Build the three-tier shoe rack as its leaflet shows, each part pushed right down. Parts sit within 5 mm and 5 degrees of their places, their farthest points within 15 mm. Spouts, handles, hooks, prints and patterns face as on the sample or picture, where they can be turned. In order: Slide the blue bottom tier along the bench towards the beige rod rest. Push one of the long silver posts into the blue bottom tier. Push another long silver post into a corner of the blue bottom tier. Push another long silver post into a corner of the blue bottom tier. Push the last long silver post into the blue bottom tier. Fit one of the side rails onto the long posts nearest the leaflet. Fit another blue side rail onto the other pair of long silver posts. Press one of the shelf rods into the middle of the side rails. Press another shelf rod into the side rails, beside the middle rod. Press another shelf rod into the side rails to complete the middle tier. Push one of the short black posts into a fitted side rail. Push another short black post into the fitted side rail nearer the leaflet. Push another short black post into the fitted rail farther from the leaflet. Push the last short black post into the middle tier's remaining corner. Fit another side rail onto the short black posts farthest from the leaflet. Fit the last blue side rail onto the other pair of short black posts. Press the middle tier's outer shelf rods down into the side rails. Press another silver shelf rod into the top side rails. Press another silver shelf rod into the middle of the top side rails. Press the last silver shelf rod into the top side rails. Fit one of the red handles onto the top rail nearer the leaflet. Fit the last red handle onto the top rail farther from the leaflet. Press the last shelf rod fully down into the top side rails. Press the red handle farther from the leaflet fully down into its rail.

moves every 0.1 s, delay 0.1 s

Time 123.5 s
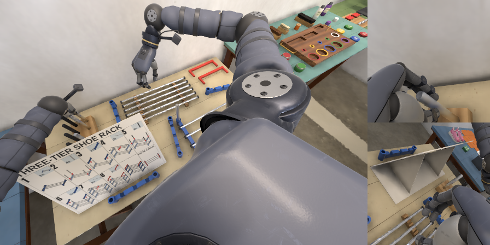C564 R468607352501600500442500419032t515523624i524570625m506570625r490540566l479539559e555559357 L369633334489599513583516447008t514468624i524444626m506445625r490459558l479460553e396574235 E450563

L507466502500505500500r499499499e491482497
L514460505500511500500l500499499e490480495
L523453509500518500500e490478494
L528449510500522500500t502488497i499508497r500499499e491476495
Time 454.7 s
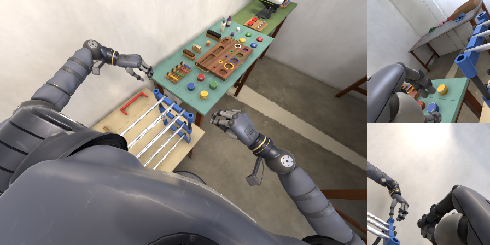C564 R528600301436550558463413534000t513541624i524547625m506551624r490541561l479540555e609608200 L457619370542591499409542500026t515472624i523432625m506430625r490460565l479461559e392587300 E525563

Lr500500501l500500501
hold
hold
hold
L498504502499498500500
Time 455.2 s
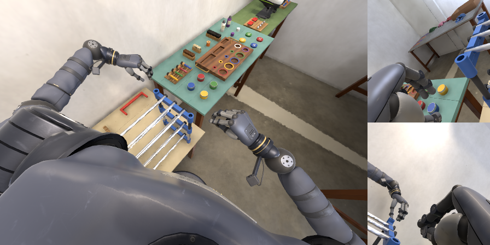C564 R528600301436550558463413534000t513541624i524547625m506551624r490541561l479540555e609608200 L457619370542591499409542500030t515475624i523431625m506431625r490460566l479461560e392587300 E525563

L493515508498494501500
L485532515496487502500e501505497
L475550520495480503500e501507495
L462566520494475505500e503511493
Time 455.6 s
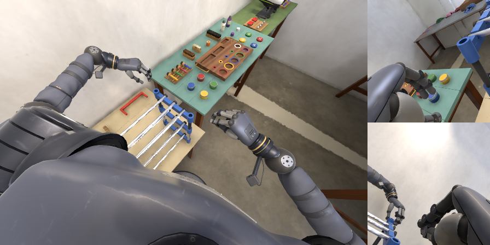C564 R528600301436550558463413534000t513541624i524547625m506551624r490541561l479540555e609608200 L452628375540591501410540486030t515475624i523431625m506431625r490460566l479461560e392588299 E525563

L450579516493472509500e504511492
L440586507492471513500e503511491
L433587495493472515500e503512490
L430580485494475517500e502511489
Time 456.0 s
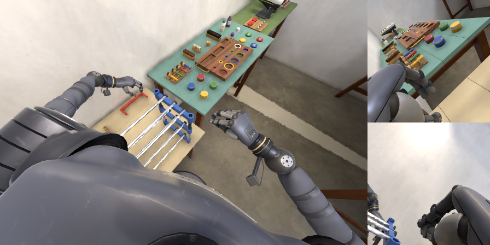C564 R528600301436550558463413534000t513541624i524547625m506551624r490541561l479540555e609608199 L429663380526597504419524446030t515475624i523431625m506431625r490460566l479461560e394593296 E525563

L435567478494479517500e502509490
L446549478496485515500e501507492
L463531482497490511500e500504494
L482515491499495506500e500501497
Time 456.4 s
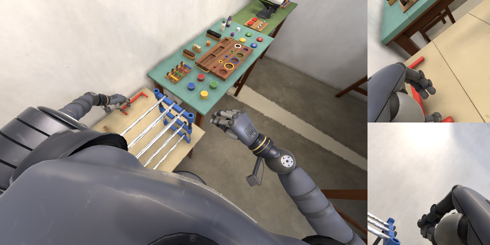C564 R528600301436550558463413534000t513541624i524547625m506551624r490541561l479540555e609608200 L403689372503600501434503425030t515475624i523431625m506431625r490460566l479461560e396598292 E525563

L495504498
L500500500
hold
hold
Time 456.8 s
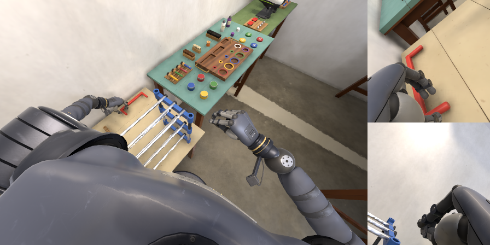C564 R528600301436550558463413534000t513541624i524547625m506551624r490541561l479540555e609608199 L400692371500600500436500423030t515475624i523431625m506431625r490460566l479461560e396598291 E525563

L500507499
L500514499499500500500
L500515500
L500513501
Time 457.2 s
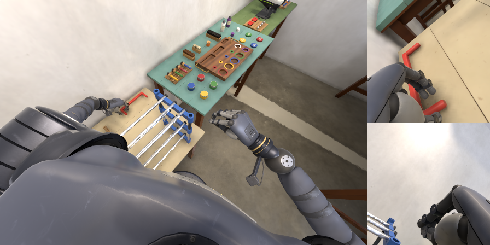C564 R528600301436550558463413534000t513541624i524547625m506551624r490541561l479540555e609608199 L400696370500600499436500423030t515475624i523431625m506431625r490460566l479461560e400601294 E525563

L500512500
L500511499
L500507499
hold
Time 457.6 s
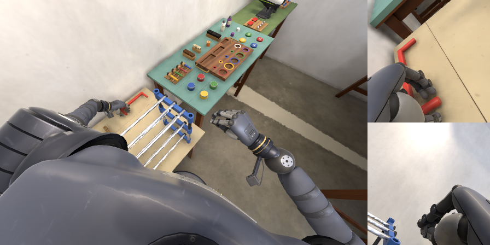C564 R528600301436550558463413534000t513541624i524547625m506551624r490541561l479540555e609608199 L400701370500600499436500423030t515475624i523431625m506431625r490460566l479461560e404603297 E525563

hold
Lt500496500i500504500m500504500
Lt500495500i500505500
Lt500495500i500505500m500504500
Lt500495500i500505500m500504500
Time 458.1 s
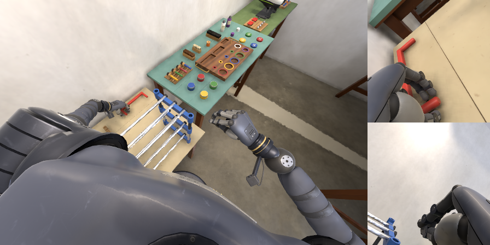C564 R528600301436550558463413534000t513541624i524547625m506551624r490541561l479540555e609608199 L400701370500600499436500423023t515472624i523435626m506434625r490460566l479461560e405604297 E525563

Lt500496500i500505500m500504500
Lt500496500i500506500m500504500
Lt500496500i500506500m500505500
Lt500501500i500501499
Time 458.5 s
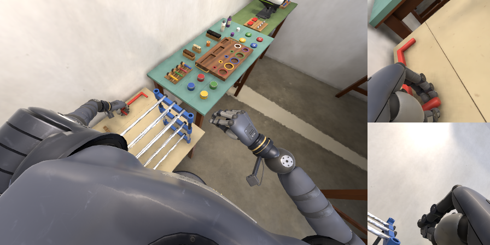C564 R528600301436550558463413534000t513541624i524547625m506551624r490541561l479540555e609608199 L400701370500600500436500423014t515468625i524440626m506439625r490460566l479461560e405604297 E525563

Li500500499m500502500
L500501500t501489497i499506498m500503498r500500499l500500499
Lt502480494i498511497m500506497r500500497l501500497
Lt502474491i498514496m499509496
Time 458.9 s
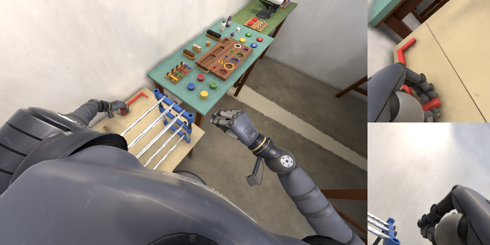C564 R528600301436550558463413534000t513541624i524547625m506551624r490541561l479540555e609608200 L400701370500600499436500423012t515468625i524441626m506441625r490460565l479461559e405604297 E525563

Lt502476491m499509496r500500497l501499497
Lr500500497l501500497
Lr500500497l500500498
Lr500500497l500500498
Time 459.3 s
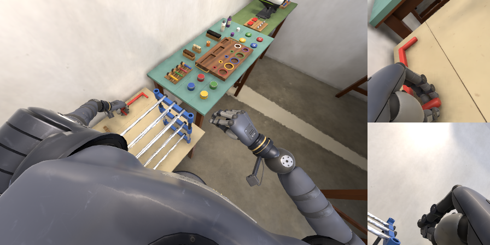C564 R528600301436550558463413534000t513541624i524547625m506551624r490541561l479540555e609608200 L400701370500600499436500423010t515467624i525442626m506441625r490460561l479461555e405604297 E525563

hold
L501501498i497513495r500499497l500499498
L503501490
L505501480
L506500474t503477491r499499498l500499498
